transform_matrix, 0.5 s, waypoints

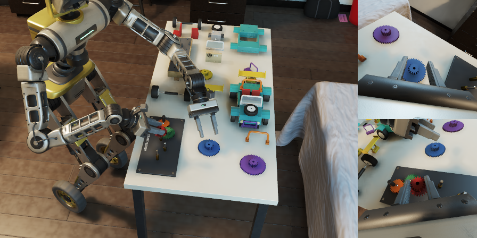R 483 -57 837, 54 61 -59, 75 -66 0, 34. L 656 23 839, 61 -53 -59, -65 -76 0, 47. Base. Camera 1137 -971 2031, -37 60 -71, 84 54 1
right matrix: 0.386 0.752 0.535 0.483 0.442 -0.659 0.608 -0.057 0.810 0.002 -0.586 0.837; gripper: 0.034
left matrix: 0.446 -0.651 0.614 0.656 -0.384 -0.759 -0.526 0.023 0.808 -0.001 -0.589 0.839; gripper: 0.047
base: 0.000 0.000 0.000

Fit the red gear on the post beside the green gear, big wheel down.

right matrix: 0.389 0.746 0.540 0.484 0.438 -0.666 0.603 -0.057 0.810 0.002 -0.586 0.813; gripper: 0.022
